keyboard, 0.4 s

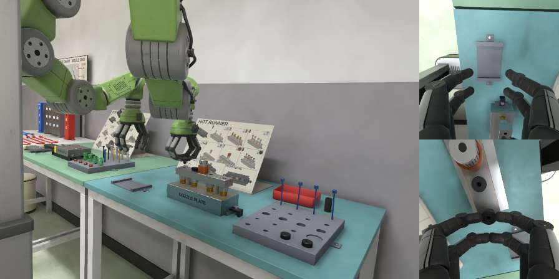R -86 197 963, 0 100 -2, -82 -1 -58, 17, tips 18 -16 130, 18 16 131, -18 6 128, -18 -6 128. L -292 171 1045, 0 100 0, 63 0 78, 54, tips 18 35 147, 18 -35 147, -18 -35 147, -18 35 146. Base. Camera 299, 1 12 99, 100 -6 0

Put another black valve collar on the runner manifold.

R> a3 f6 w3 x15 L> s1
